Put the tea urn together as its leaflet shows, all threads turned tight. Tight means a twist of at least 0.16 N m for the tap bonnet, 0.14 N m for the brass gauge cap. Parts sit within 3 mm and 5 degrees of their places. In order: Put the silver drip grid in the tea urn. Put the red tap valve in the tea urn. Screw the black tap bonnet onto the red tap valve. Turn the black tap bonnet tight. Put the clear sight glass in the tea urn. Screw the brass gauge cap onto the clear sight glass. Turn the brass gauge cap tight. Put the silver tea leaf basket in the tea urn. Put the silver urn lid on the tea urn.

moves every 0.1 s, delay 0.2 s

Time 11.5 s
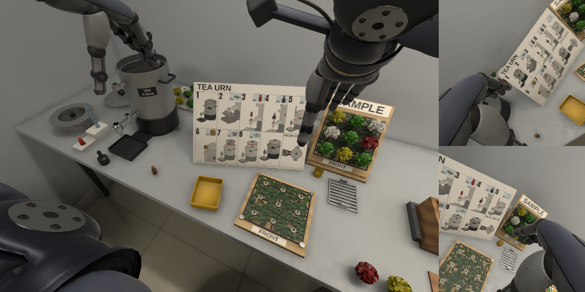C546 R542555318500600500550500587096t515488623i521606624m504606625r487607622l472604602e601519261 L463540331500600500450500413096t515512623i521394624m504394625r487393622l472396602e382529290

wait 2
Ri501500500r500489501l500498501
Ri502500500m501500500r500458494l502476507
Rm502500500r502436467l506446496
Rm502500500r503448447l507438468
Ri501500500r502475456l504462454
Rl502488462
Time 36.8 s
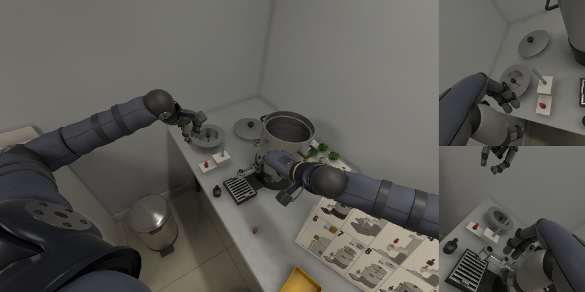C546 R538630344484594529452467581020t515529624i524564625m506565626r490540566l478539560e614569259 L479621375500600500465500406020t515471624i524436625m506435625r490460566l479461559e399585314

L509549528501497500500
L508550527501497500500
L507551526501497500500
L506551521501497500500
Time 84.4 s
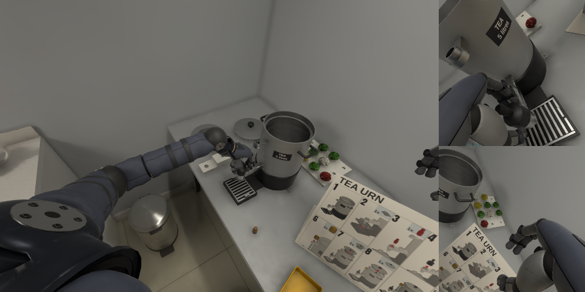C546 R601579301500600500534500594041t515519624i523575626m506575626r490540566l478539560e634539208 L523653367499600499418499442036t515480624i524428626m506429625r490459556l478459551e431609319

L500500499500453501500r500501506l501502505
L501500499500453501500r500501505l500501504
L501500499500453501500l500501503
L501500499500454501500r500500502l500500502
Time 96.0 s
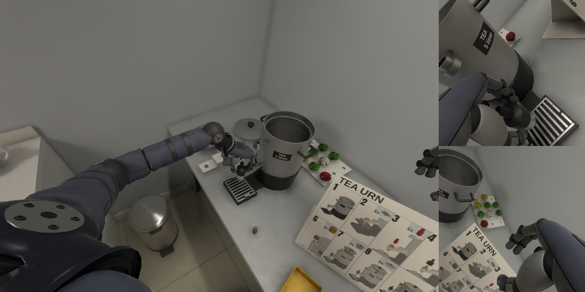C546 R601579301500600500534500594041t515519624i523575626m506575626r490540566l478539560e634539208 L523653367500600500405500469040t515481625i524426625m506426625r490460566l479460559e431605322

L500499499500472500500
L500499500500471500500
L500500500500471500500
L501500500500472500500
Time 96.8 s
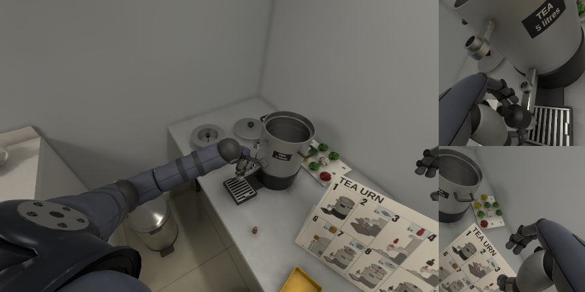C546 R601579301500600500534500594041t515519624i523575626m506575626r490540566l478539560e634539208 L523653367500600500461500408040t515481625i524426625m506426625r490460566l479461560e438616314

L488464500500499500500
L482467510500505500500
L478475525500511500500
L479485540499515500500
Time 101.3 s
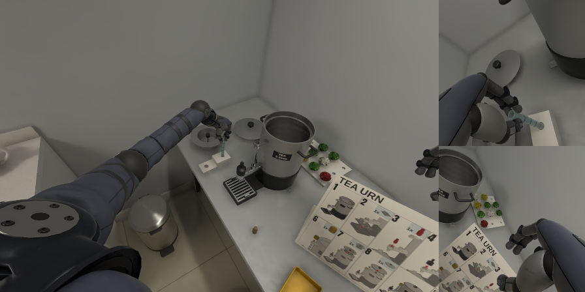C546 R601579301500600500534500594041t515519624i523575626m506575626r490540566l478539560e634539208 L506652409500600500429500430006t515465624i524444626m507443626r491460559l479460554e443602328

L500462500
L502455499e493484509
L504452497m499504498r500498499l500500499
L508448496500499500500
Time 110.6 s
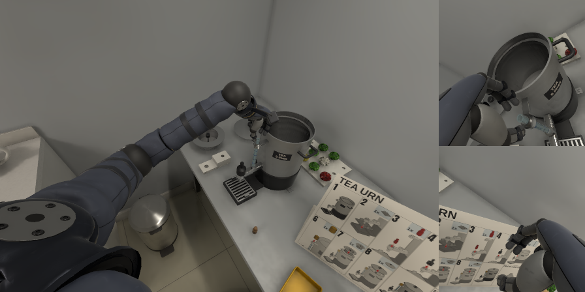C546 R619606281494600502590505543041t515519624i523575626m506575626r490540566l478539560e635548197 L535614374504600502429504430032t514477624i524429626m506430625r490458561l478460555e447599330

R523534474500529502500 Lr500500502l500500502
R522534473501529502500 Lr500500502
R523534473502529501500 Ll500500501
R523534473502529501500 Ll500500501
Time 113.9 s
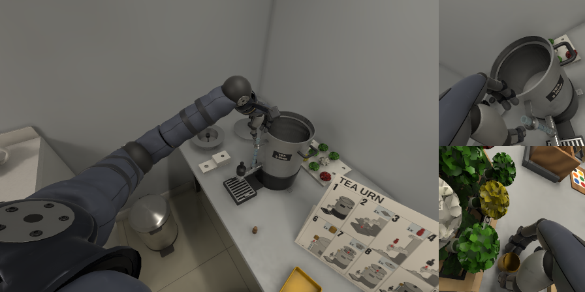C546 R659686235507598519526517405031t515524624i523571626m506569626r490540566l478539560e633575201 L535612373504600502429504430033t515477625i524429626m506429625r490460566l478461559e447598331

Rt500499500i500495500m500499499
Ri500494500
Ri500494500
Rt500502500i500499500
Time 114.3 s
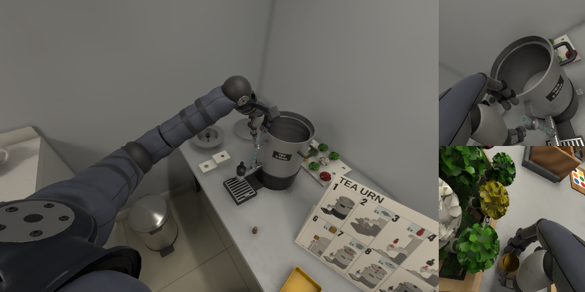C546 R659686235507598519526517405027t515524625i523565626m506567626r490540566l478539560e633575201 L535612374504600502429504430033t515477625i524429626m506429625r490460566l478461559e447598331

Rt501507499i500499499m500497500r500500499
Rt501510498i500498499m500497499r500500497l501500497
Rt501508498
Rt501508498i499496499m500496499r500500497
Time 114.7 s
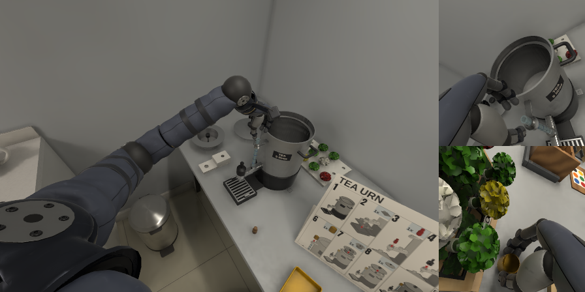C546 R658686235507598519526517405025t515525625i524564626m506567625r490540565l478539560e633575201 L535612374504600502429504430033t515477625i524429626m506429625r490460566l478461559e447598331

Rt500509498i499495498r500500497l501500497
Rm500495498
Rt500510498r500500497
Rt501510498m500495498r500500497l500500498
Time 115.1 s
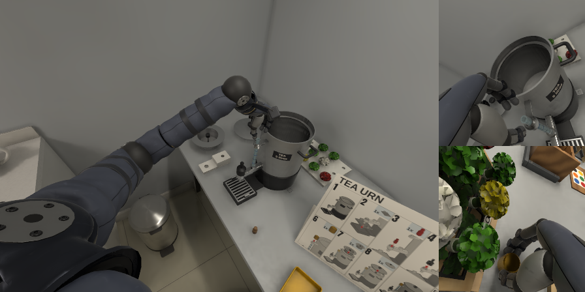C546 R658686235507598519526517405024t515526624i524563625m506566625r490540561l479539556e633575201 L535612374504600502429504430033t515477625i524429626m506429625r490460566l478461559e447598331

R499494501i499495499l500500498
R498483502500498500500t501511498r500501498l500501498
R495471506500493500500m500494498
R490459512500487500500r499501499l500501499
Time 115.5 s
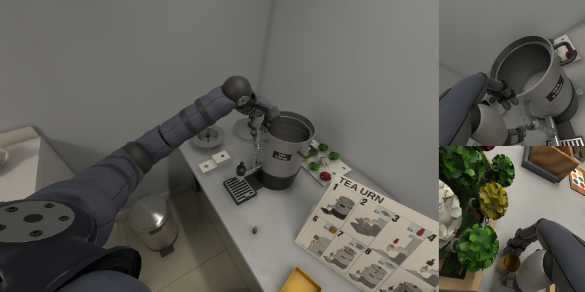C546 R658684235507598519527517405023t515526624i524563625m506566625r491540558l479539553e633574201 L535612373504600502429504430033t515477625i524429626m506429625r490460566l478461559e447598331

R484455518500480500500t501512497i499493498r499501499l500501499
R480457523500474500500t501513497m500493498
R478460526500471500500r500501499l500501499
R478461526500471500500r500501499
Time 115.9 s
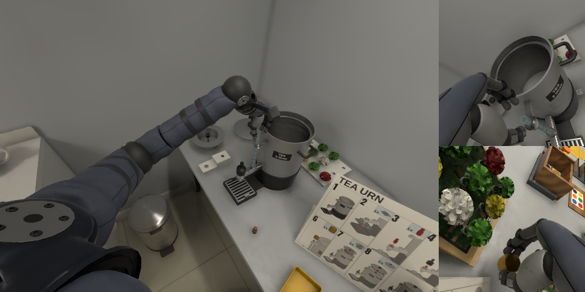C546 R653667242502598521549517414023t515527624i524563625m506566625r490541557l479541552e634567193 L535612374504600502429504430033t515477625i524429626m506429625r490460566l478461559e447598331

R478461527500471500500
R478461527500471500500
R477462527500470500500m500493497r500502499
R477462527500470500500e501488496
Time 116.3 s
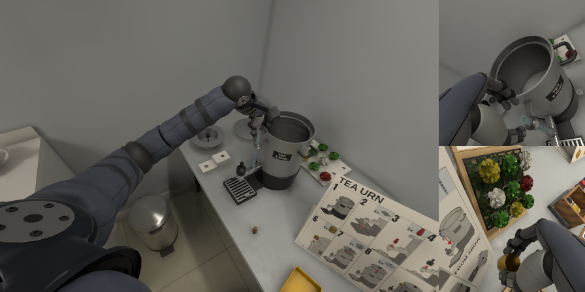C546 R643649254493598519581517444023t515527624i524563625m506566625r490542556l478542551e633561188 L535612374504600502429504430033t515477625i524429626m506429625r490460566l478461559e447598331

R478461526500471500500e500489501
R478461527500471500500e501491501
R477461527500471501500e500491503
R477461527500471501500e501491504
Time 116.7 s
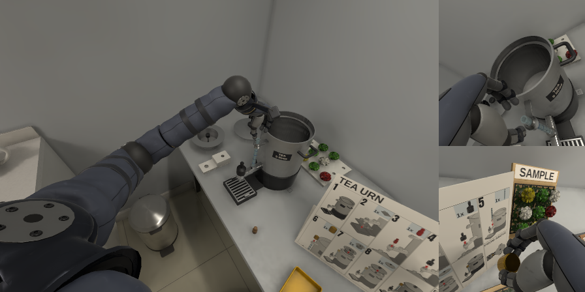C546 R632632265486598514598516486023t515527624i524563625m506566625r490543556l478542551e633557187 L535612374504600502429504430033t515477625i524429626m506429625r490460566l478461559e447598331

R477461527500471500500e502489506
R477462527500471500500e502488509
R477461528500471500500e502488513
R477461527500471500500e501486515
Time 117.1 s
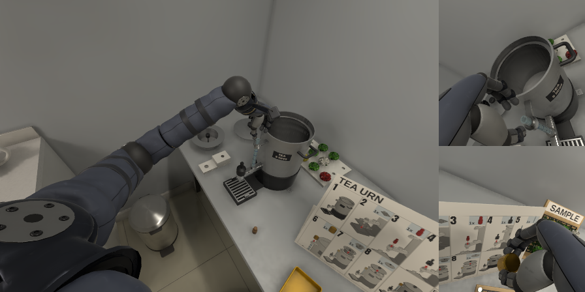C546 R622615277481598506594517530023t515527624i524563625m506566625r490543556l478542551e634553190 L535612374504600502429504430033t515477625i524429626m506429625r490460566l478461559e447598331

R477461527500470501500
R477461527500470501500
R477461527501471500500
R477462527501472500500
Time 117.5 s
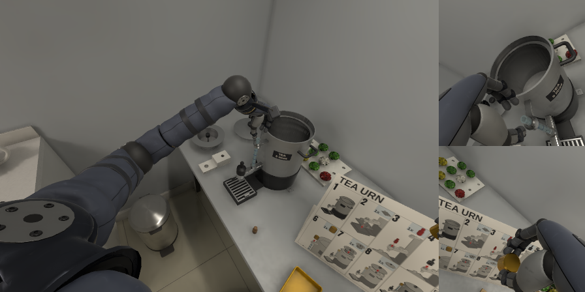C546 R612597289480598496571517569023t515527624i524563625m506566625r490543556l478542551e634546197 L535611374504600502429504430033t515477625i524429626m506429625r490460566l478461559e447598331

R480468522500476500500
R486476516500482500500
R492486509500489500500
R497494503
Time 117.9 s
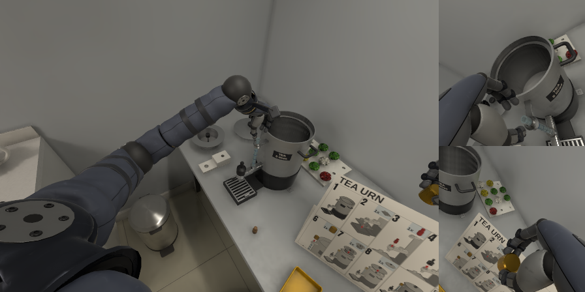C546 R602581299483598489539517591023t515527624i524563625m506566625r490543556l478542551e634540207 L535611373504600502429504430033t515477625i524429626m506429625r490460566l478461559e447598331

hold
hold
hold
B501500502
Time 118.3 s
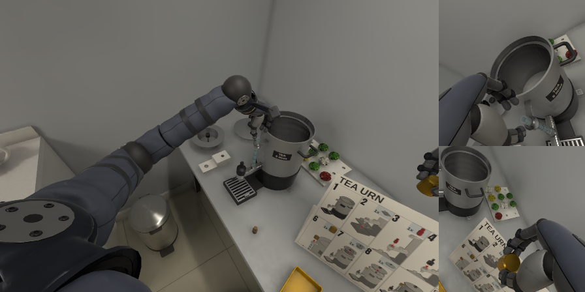C546 R601579301484598488533517593023t515527624i524563625m506566625r490543556l478542551e633538211 L535611374504600502429504430033t515477625i524429626m506429625r490460566l478461559e447598331

B504500509
B509500518
B514500528
R500501504 L499501503 B519501537
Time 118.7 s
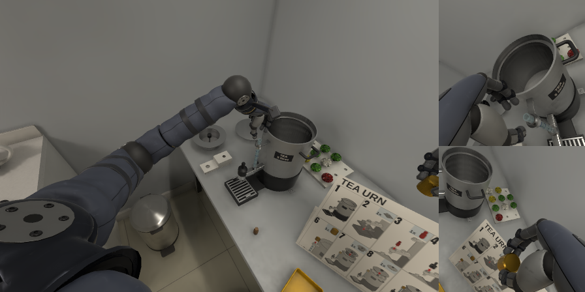C546 R601579301484598488533517593023t515527624i524563625m506566625r490543556l478542551e633539210 L535611374504600502429504430033t515477625i524429626m506429625r490460566l479461559e448598332

R499501504 B523501545
R498500503500499500500 B527501551
B530502558
L499500500 B533502566
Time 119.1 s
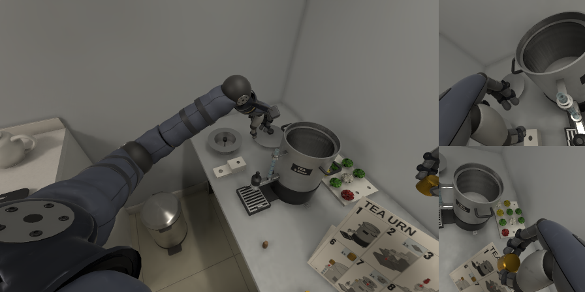C546 R601579301484598488533517593023t515527624i524563625m506566625r490543556l478542551e632539207 L535611374504600502429504430033t515477625i524429626m506429625r490460566l479461559e448598331

B536502569
B538503573
L499501501 B539503578
B540503578
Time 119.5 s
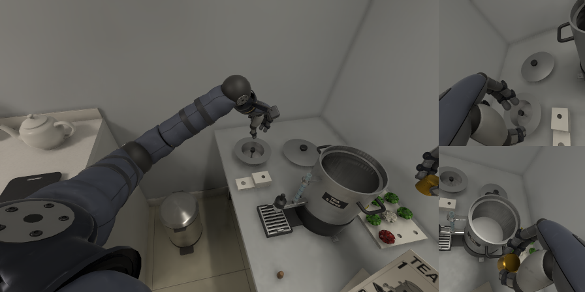C546 R601579301484598488532517593023t515527624i524563625m506566625r490543556l478542551e632539205 L535611374504600502429504430033t515477625i524429626m506429625r490460566l479461559e449598331

B540503577
B539503577
B539503576
B537503572
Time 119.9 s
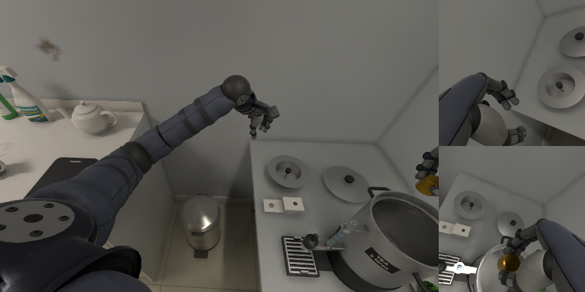C546 R601579301484598488532517593023t515527624i524563625m506566625r490543556l478542551e632539204 L535611374504600502429504430033t515477625i524429626m506429625r490460566l479461559e449598331

B535503568
B532502563
B529502556
B526502550
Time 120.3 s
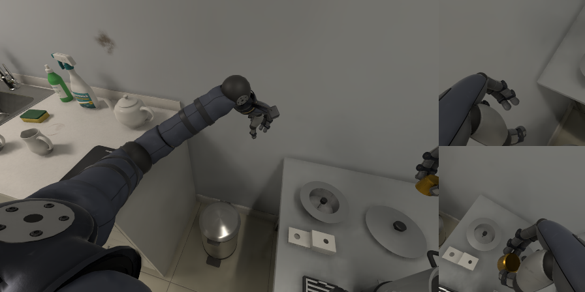C546 R601579301484598488532517593023t515527624i524563625m506566625r490543556l478542551e632539205 L535611373504600502429504430033t515477625i524429626m506429625r490460566l479461559e448598330

B522501542
L500499499 B517501532
L501499498 B513501525
R500499497 B508501518
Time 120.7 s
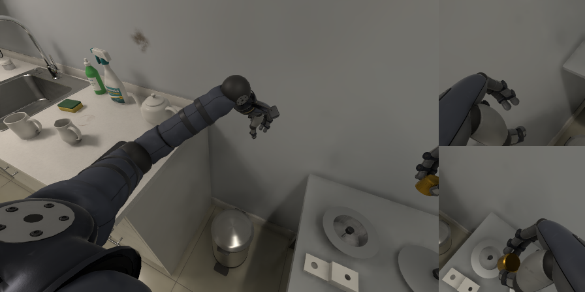C546 R601579301484598488532517593023t515527624i524563625m506566625r490543556l478542551e633538208 L535612373504600502429504430033t515477625i524429626m506429625r490460566l479461559e448598330

R501499497 L501499498
B500501498
R500499497 L500498498 B500501489
B500501480
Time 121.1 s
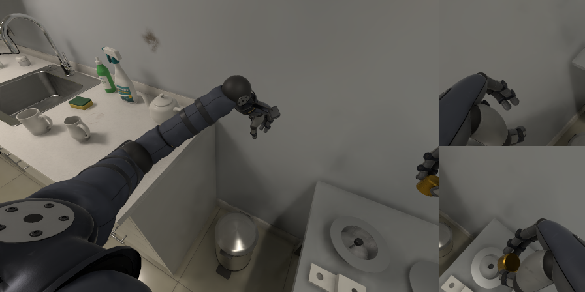C546 R601579301484598488532517593023t515527624i524563625m506566625r490543556l478542551e633539210 L535612373504600502429504430033t515477625i524429626m506429625r490460566l479461559e447598331

R501500500500501501500 L501500500 B500501470
L502500500 B500501461
B500501452
R501500498 B500501445
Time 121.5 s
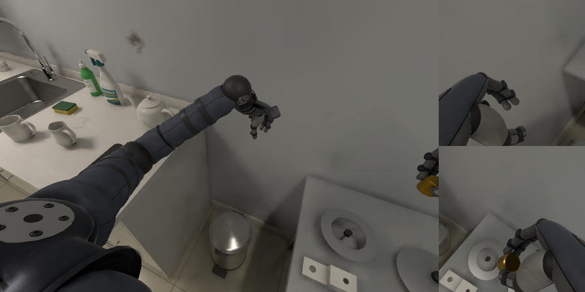C546 R601579301483598488533517593023t515527624i524563625m506566625r490543556l478542551e634539212 L535611373504600502429504430033t515477625i524429626m506429625r490460566l479461559e446598330

B500501439
L501500499 B500501434
R500499499 B500501429
B501501425
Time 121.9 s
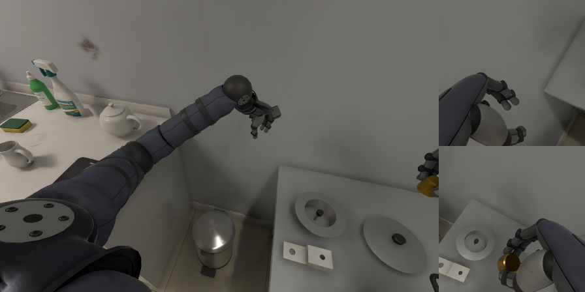C546 R601579301483598488533517593023t515527624i524563625m506566625r490543556l478542551e634539214 L536611373504600502429504430033t515477625i524429626m506429625r490460566l479461559e445598330

B501501423
B501501421
B501501421
L500499499500501500500 B501501422
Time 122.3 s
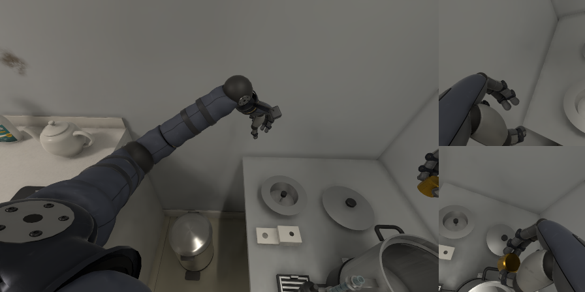C546 R601579301483598488533517593023t515527624i524563625m506566625r490543556l478542551e634539214 L536611373504600502429504430033t515477625i524429626m506429625r490460566l479461559e444598330

B500501424
R500500499500500499500 L499500500500500500500 B501501427
B501501431
R499499500 B501501436
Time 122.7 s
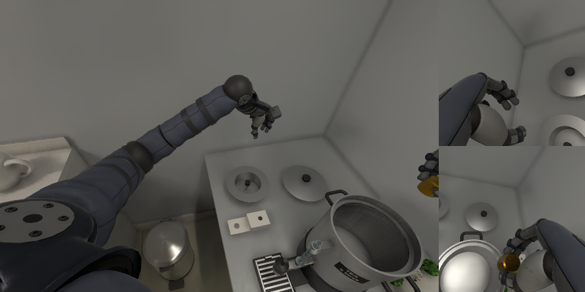C546 R601579301483598488533517593023t515527624i524563625m506566625r490543556l478542551e634539214 L536611373504600502428504431033t515477625i524429626m506429625r490460566l479461559e444598330

R499499501 B501501442
B501501450
B501501457
L498499500 B501501465
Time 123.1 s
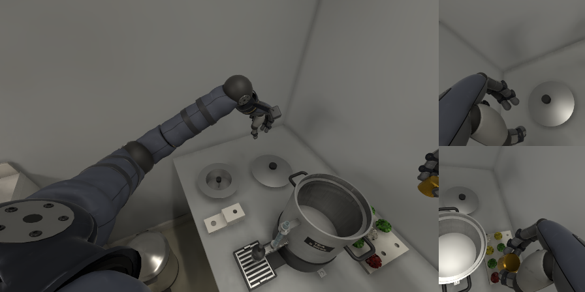C546 R601579301484598488533517593023t515527624i524563625m506566625r490543556l478542551e633539213 L536611373504600502428504430033t515477625i524429626m506429625r490460566l479461559e445598330

R498500501 B501501474
B501501484
L498501501 B501501493
hold
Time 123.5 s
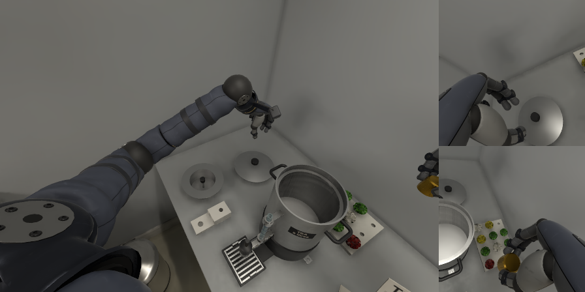C546 R601579301484598488533517593023t515527624i524563625m506566625r490543556l478542551e633539211 L536611373504600502428504430033t515477625i524429626m506429625r490460566l479461559e447598331

R499499501
hold
hold
B500500500
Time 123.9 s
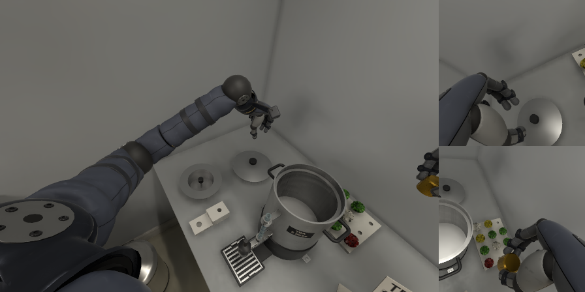C546 R601579301484598488533517593023t515527624i524563625m506566625r490543556l478542551e634539210 L535611373504600502428504430033t515477625i524429626m506429625r490460566l479461559e447598331

R500503500e500503500 L500503500e500503500
R500510500e500511500 L500510500e500511500
R499518500t502513496i499495498m499492497e500518500 L500519500e500518500
R500524500e500522500 L500524500e499522499
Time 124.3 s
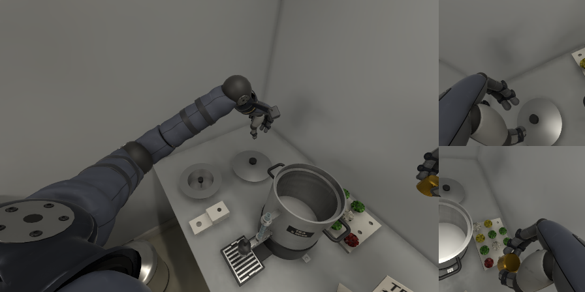C546 R601579301484598488533517593023t515527624i524563625m506566625r490543556l478542551e633538211 L535611374504600502428504430033t515477625i524429626m506429625r490460566l479461559e447597331

R500526500e500523500 L500525500e499523498
R500522500e500521500 L500522500e499521499
R500519499e500519500 L500520500e500520500
R500518499e500519500 L499519500e500520500
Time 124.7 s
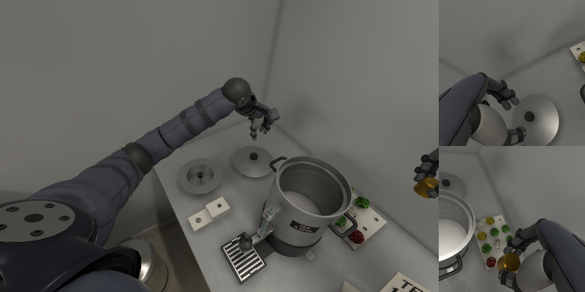C546 R601581301484598488533517593023t516527624i524564625m505566625r490543556l478542551e633538210 L535613373504600502428504430033t515477625i524429626m506429625r490460566l479461559e447597331

R500515500e500518500 L500516499e501518501
R500509500t499512497i499494499e499514501 L500509500e501513502
hold
hold
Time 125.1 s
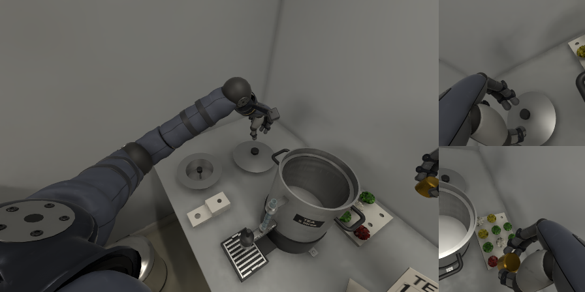C546 R601580301484598488533517593023t516527624i523564625m505566625r490543556l478542551e634538210 L535612373504600502428504430033t515477625i524429626m506429625r490460566l479461559e447598331

hold
hold
hold
R490500498500497500500 L492505499500496500500
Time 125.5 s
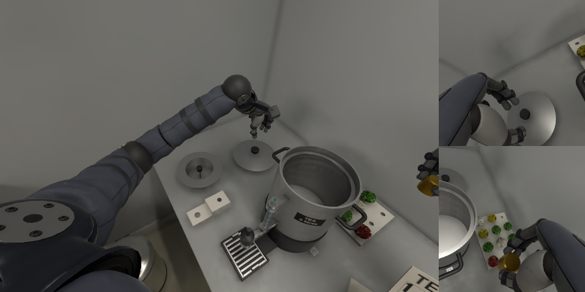C546 R601579301484598488533517593023t516527624i523563626m505566625r490543556l478542551e634539210 L535611374504600502428504430033t515477625i524429626m506429625r490460566l479461559e447598331

R478500496500493500500 L481509498500492500500
R463499493500488500500 L468514498500487501500
R450498492500484500500 L458518497499482501500
R445498494500483500500 L453521497499480501500
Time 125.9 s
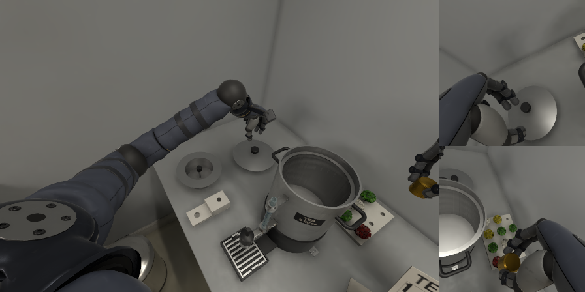C546 R594579300485598487526517595023t515527624i523563626m505566625r490543556l478542551e633539211 L529614373504600502435504424033t515477625i524429626m506429625r490460566l479461559e443599330

R445499497500483500500e493489526 L452521497499479501500
R445500499499484501500 L453522497499479501500
R444500501499486501500 L454522497499480501500
R444500503500489501500 L454522497499480501500
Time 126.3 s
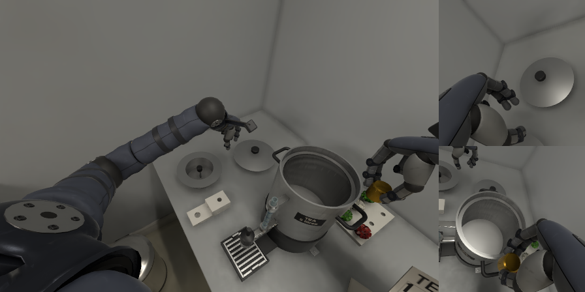C546 R571579297489598483501517599023t515527624i523563626m505566625r490543556l478542551e631535220 L509623372502600502461502408033t515477625i524429626m506429625r490460566l479461559e429603323

R445502505500490500500e480488542 L455524497499480501500
R448507508500491500500e477491543 L461529497499483501500
R453514511500492501500e476498541 L470533498499487501500
R465522511500492501500 L482530499500492501500
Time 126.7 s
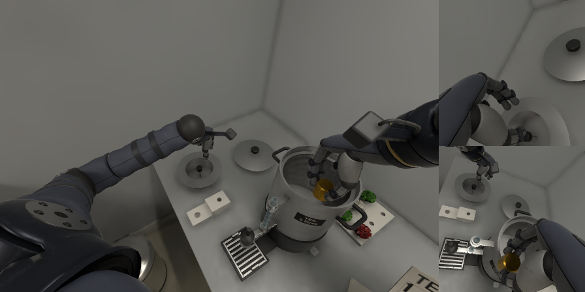C546 R546579299492598481483518597023t515527624i523563626m505566625r490543556l478542551e624530238 L489634371501600501491501400033t515477625i524429626m506429625r490460566l479461559e415604314

R478527510500494500500 L493522499500497501500
R490524506501496501500t499512497 L499511499500499501500
R498517503 L500503499
R501508500 L500500499500500500500
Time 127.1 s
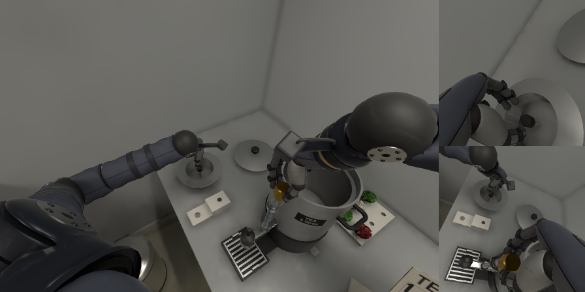C546 R532589303494598480473518595023t515527624i523563626m505566625r490543556l478542551e615532253 L482645370500600500501500400033t515477625i524429626m506429625r490460566l479461559e410606308

hold
hold
hold
R500499500502500500500
